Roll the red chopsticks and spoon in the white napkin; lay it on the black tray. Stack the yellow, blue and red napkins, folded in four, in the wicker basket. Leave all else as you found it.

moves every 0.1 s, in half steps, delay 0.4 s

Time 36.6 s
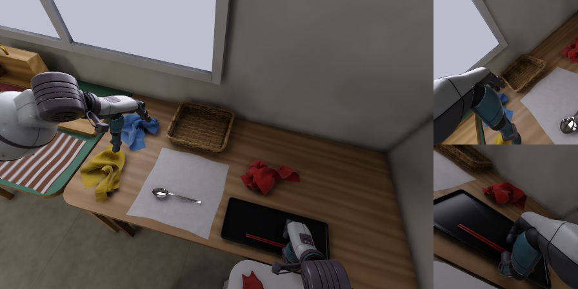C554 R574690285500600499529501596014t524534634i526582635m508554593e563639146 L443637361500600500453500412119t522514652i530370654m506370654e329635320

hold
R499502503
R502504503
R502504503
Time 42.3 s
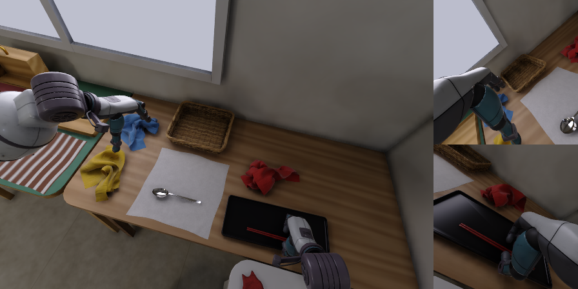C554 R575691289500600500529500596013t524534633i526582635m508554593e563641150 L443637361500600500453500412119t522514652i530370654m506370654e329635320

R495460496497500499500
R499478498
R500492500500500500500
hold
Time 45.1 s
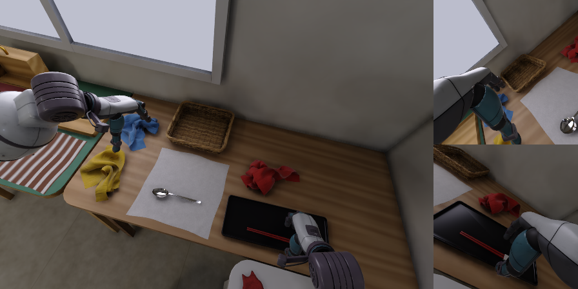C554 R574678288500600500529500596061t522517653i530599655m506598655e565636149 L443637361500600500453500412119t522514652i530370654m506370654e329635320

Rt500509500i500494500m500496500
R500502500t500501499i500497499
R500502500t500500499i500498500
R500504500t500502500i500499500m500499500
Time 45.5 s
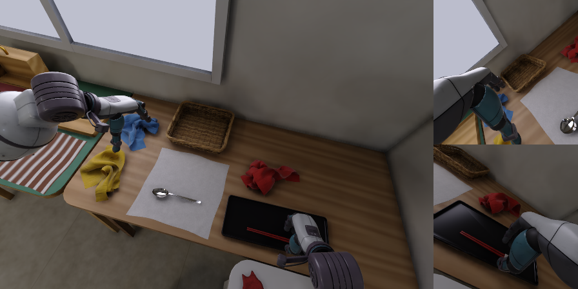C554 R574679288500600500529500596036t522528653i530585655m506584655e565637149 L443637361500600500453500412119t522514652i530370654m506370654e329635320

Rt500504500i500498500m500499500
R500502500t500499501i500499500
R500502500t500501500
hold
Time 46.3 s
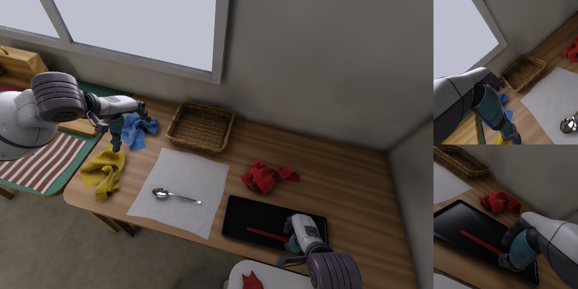C554 R574680288500600500529500596026t522534653i530580655m506581655e565637149 L443637361500600500453500412119t522514652i530370654m506370654e329635320

hold
R500504500
hold
R500504500
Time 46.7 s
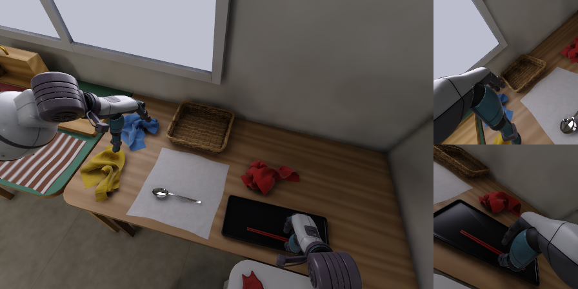C554 R574680288500600500529500596025t522535653i530580655m506580655e565637149 L443637361500600500453500412119t522514652i530370654m506370654e329635320

hold
R500502500
R500502500
hold
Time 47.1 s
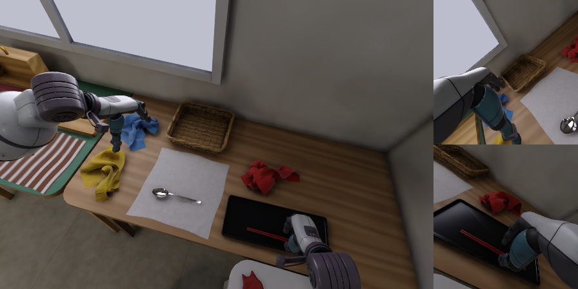C554 R574681288500600500529500596025t522535653i530580655m506580655e565637149 L443637361500600500453500412119t522514652i530370654m506370654e329635320

hold
hold
R500502500
R497504502
R496508505
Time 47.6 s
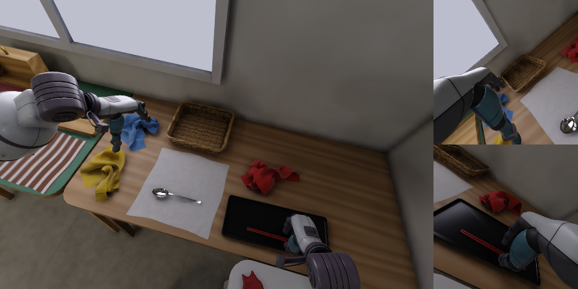C554 R574681288500600500529500596025t522535653i530580655m506580655e565638149 L443637361500600500453500412119t522514652i530370654m506370654e329635320

R496508505
R498508504
R498508501
R498508501
R500508500
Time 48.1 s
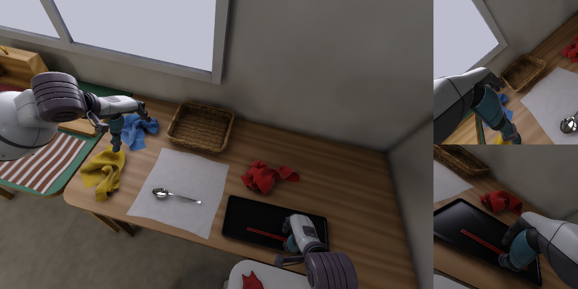C554 R573682289500600500529500596025t522535653i530580655m506580655e564638150 L443637361500600500453500412119t522514652i530370654m506370654e329635320

R500508500
R500510500
R500510500
R499510498
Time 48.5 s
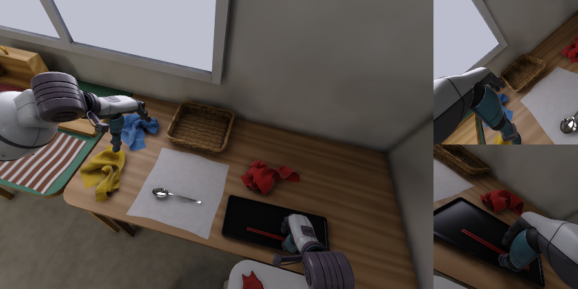C554 R573684289500600500529500596025t522535653i530580655m506580655e564639150 L443637361500600500453500412119t522514652i530370654m506370654e329635320

R499508498
R500508500
R501508502
R500500500
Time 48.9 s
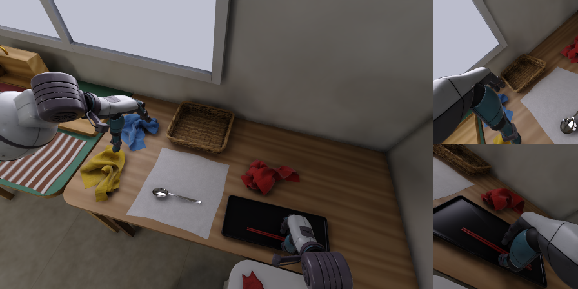C554 R573686289500600500529500596025t522535653i530580655m506580655e563640150 L443637361500600500453500412119t522514652i530370654m506370654e329635320

hold
hold
hold
hold
hold
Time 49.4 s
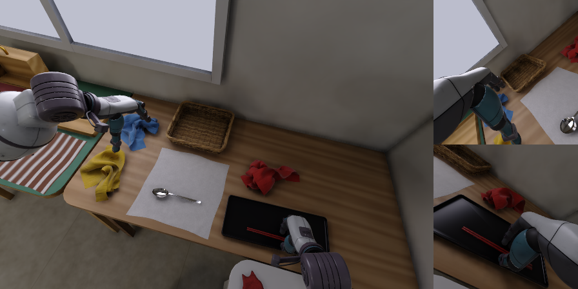C554 R573687289500600500529500596025t522535653i530580655m506580655e563640150 L442637361500600500453500412119t522514652i530370654m506370654e329635320

Ri500499500m500499500
Rt500504500i500496500m500495500
Ri500495500m500495500
Rt500504500i500495500m500494500
Rt499504500i500495500m500494500
Rt499504500i500495500m500494500
Rt500504500i500494500m500494500
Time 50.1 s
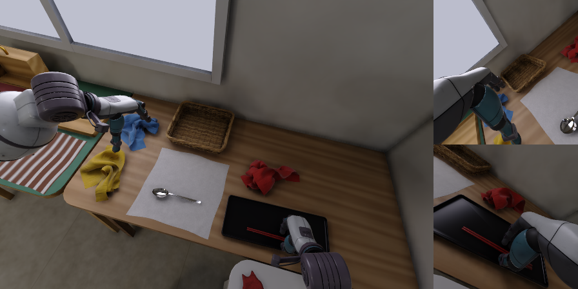C554 R573687289500600500529500596023t522536653i530579655m506579655e563640150 L443637361500600500453500412119t522514652i530370654m506370654e329635320

Rt500504500i500494500m500494500
Rt500504500i500494500m500495500
Rt500504500i500494499
R500502500t500502499i500498499m500499499
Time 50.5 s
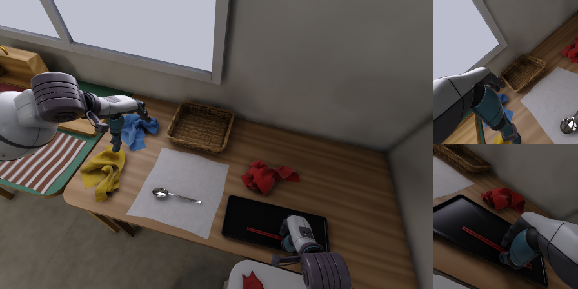C554 R573687289500600500529500596011t521541653i530573655m506571655e563640150 L443637361500600500453500412119t522514652i530370654m506370654e329635320

Rt500505498i500497498m500498498
hold
Rt501506498i500497499m500497499
Ri500497499
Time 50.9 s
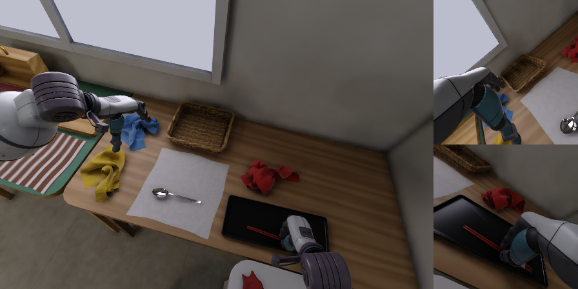C554 R573687289500600500529500596002t521544654i530567655m506566655e563640150 L443637361500600500453500412119t522514652i530370654m506370654e329635320

R500504500
R500504500t500503500
hold
hold
R500502500
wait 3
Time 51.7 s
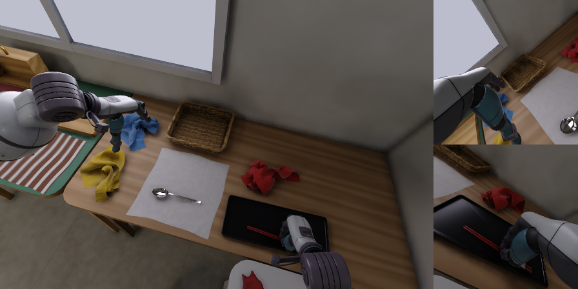C554 R573686289500600500529500596000t522548652i530564654m506565654e563640150 L442637361500600500453500412119t522514652i530370654m506370654e329635320

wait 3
R500494500
R500488500
R500482500t500503499i500497500m500498500
R502482499t500504498m500498499
R502482499t501505498i500495499
R500488500t501506498i499495498
hold
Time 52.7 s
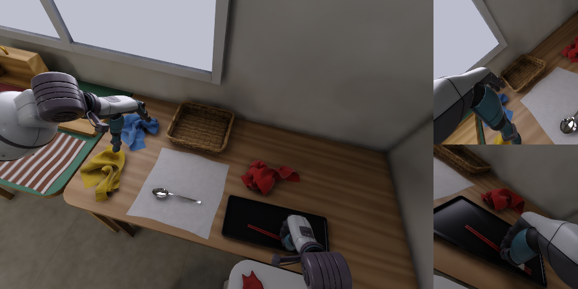C554 R573685289500600500529500596000t522549652i530564654m506564654e563640150 L443637361500600500453500412119t522514652i530370654m506370654e329635320

hold
R500502500
R502502499t501503499i500498499m500502500
R502504499t500495500i501508500m500510501
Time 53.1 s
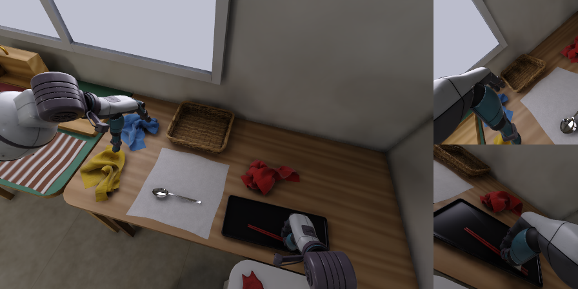C554 R573682289500600500529500596000t521549652i530563654m506562653e564639150 L443637361500600500453500412119t522514652i530370654m506370654e329635320

R503504501t500487501i501516502m500516501
R503504501t500486501i501516501m500516501
R502504499t500490501i500510500m500510501
R502504499
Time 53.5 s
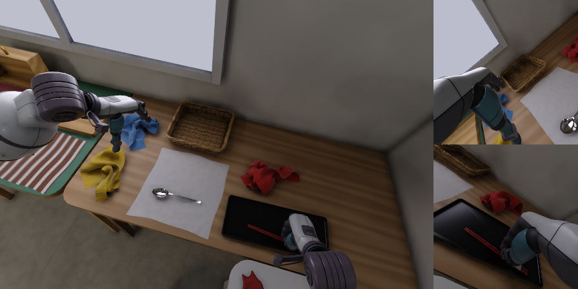C554 R573682289500600500529500596000t521549652i529564654m506563653e564639150 L443637361500600500453500412119t522514652i530370654m506370654e329635320

hold
hold
R500502500
hold
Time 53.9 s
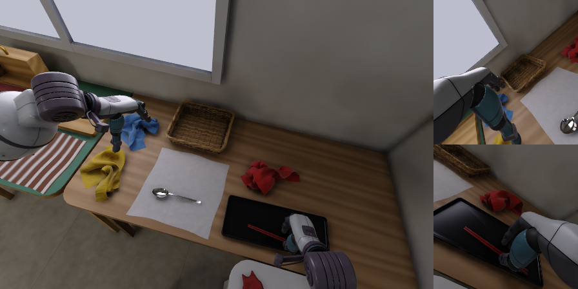C554 R573683289500600500529500596024t521536653i530580655m506580654e564639150 L443637361500600500453500412119t522514652i530370654m506370654e329635320

hold
hold
R500502500
R500506500
R500510500
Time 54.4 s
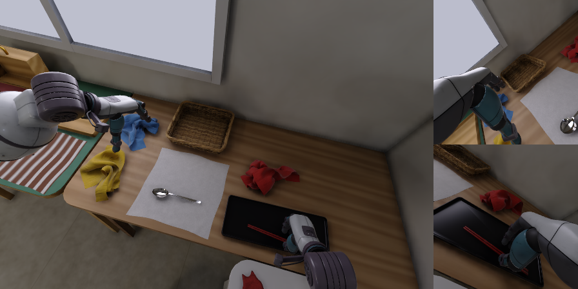C554 R574683289500600500529500596025t521535653i530580654m506580655e564639150 L443637361500600500453500412119t522514652i530370654m506370654e329635320

R500510500
R500510500
R502510499
hold
R500502500
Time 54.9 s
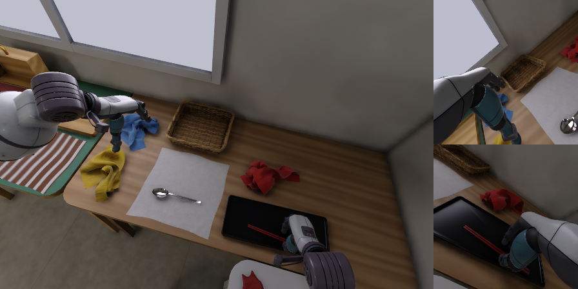C554 R574685289500600500529500596025t521535653i530580654m506580655e564640150 L443637361500600500453500412119t522514652i530370654m506370654e329635320

hold
hold
R500500504
R502500508
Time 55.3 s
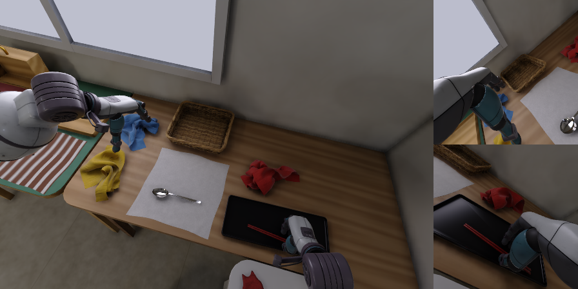C554 R574686289500600500529500596025t521535653i530580654m506580655e563640150 L443637361500600500453500412119t522514652i530370654m506370654e329635320

R503500512
R503500512
R502500511
R504500510
R502500511
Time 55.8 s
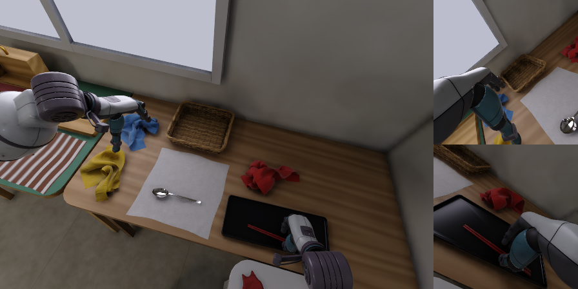C554 R574686290500600500529500596025t521535653i530580654m506580655e563641150 L443637361500600500453500412119t522514652i530370654m506370654e329635320

R503500512
R503500512
R504500510
R502500511
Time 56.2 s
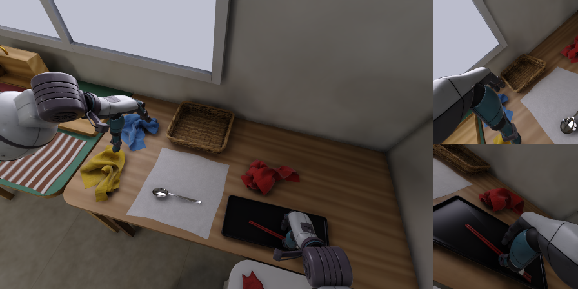C554 R575686292500600500529500596025t521535653i530580654m506580655e563642153 L443637361500600500453500412119t522514652i530370654m506370654e329635320

R503500512
R503500512
R504500510
R504500510
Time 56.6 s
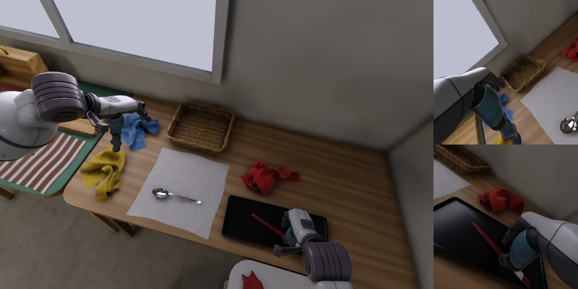C554 R575686294500600500529500596025t521535653i530580654m506580655e563643156 L443637361500600500453500412119t522514652i530370654m506370654e329635320

R503500512
R503500512
R502500511
R501500506
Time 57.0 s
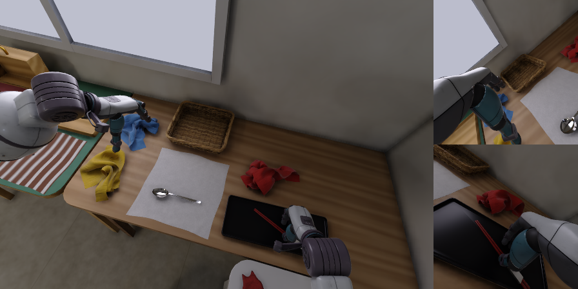C554 R576686297500600500529500596025t521535653i530580654m506580655e562644158 L443637361500600500453500412119t522514652i530370654m506370654e329635320

hold
hold
R499482491500508500500
R498464485500516500500
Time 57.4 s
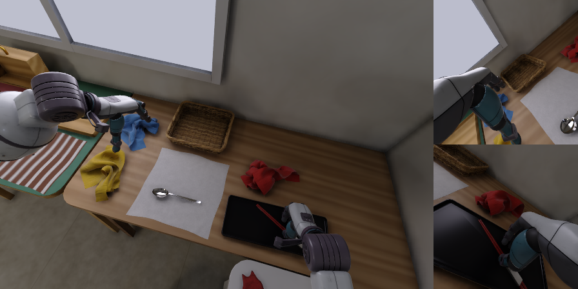C554 R576686299500600500529500596025t521535653i530580654m506580655e562644161 L443637361500600500453500412119t522514652i530370654m506370654e329635320

R498462485500524500500
R499474487498530501500
R500484488498534501500
R502486492500534500500
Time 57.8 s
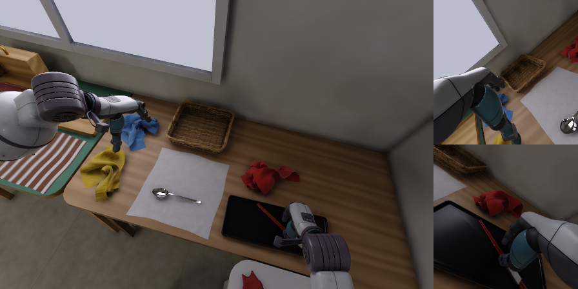C554 R576684298500600500533500594025t521535653i530580654m506580655e562644160 L443637361500600500453500412119t522514652i530370654m506370654e329635320

R502488492499534498500
R503490493499532498500
R504496495499530498500
R503498498497526499500
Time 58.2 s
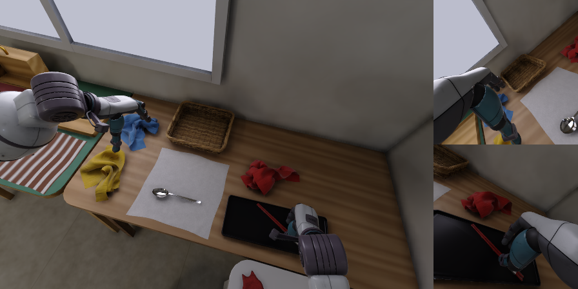C554 R576679295499600500553500585025t521535653i530580654m506580655e562644159 L443637361500600500453500412119t522514652i530370654m506370654e329635320

R502500499497516499500
hold
R498500501500500500500
hold
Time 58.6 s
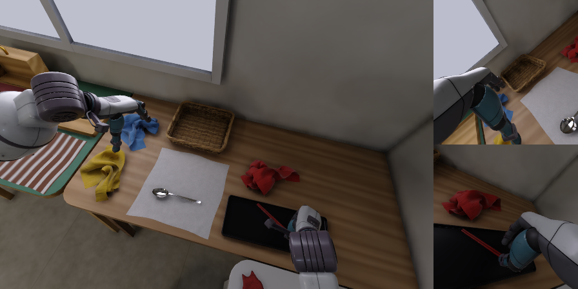C554 R577677294500600500571500571025t521535653i530580654m506580655e560647162 L443637361500600500453500412119t522514652i530370654m506370654e329635320

R500500500
hold
Rt500499501i500503501
Rt500489502i499515503m501491493
Rt500472503i496529503m501477472
Rt501463500i494541498m502475453
Rt501465497i493532496m501486455
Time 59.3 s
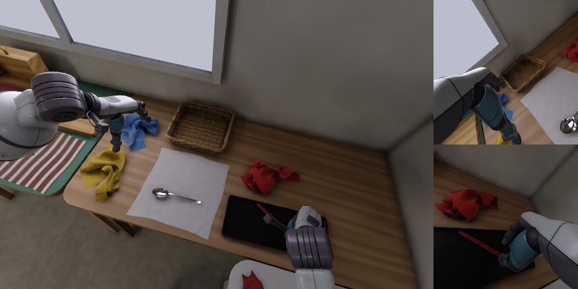C554 R577677294500600500574501567025t521535653i530580654m506580655e560649164 L443637361500600500453500412119t522514652i530370654m506370654e329635320

Rt500476496i495521496m501497469
Rm501500485
Ri499502499m500499493
Rm500499496
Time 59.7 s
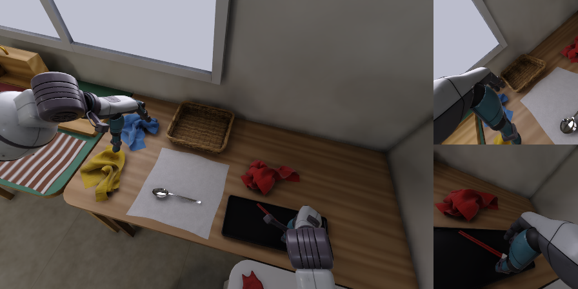C554 R577677294500600500574501567052t521510656i527609658m507558627e560649164 L443637361500600500453500412119t522514652i530370654m506370654e329635320

Rt500506501i499498500
R500502500t500510501i499496501
R500504500t500512501i500494500
R500504500t500511500i500493499
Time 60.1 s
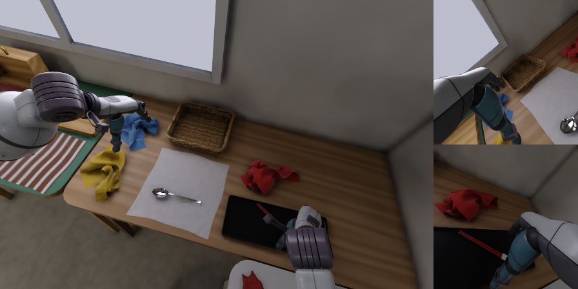C554 R577677294500600500574501567084t521487652i522627654m508554595e560649164 L443637361500600500453500412119t522514652i530370654m506370654e329635320

R500504500t500511500i500492499
R500504500t500511500i500492500
R500506500t500510499i500491500
Rt501510493i500489496
